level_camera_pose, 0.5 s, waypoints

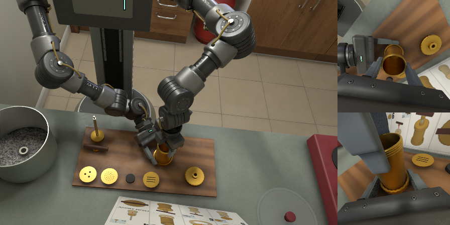R 99 954 444, 57 43 -70, -78 0 -63, 73. L 99 872 442, -1 100 0, 55 0 -84, 60. Base. Camera 980, 11 82 56, 99 -13 0
R525738361557543430422500437073 L525718361499600500555500416060 B500500500

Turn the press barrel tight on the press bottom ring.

R525738361557543430422500437063 L525718361500600500463500407050
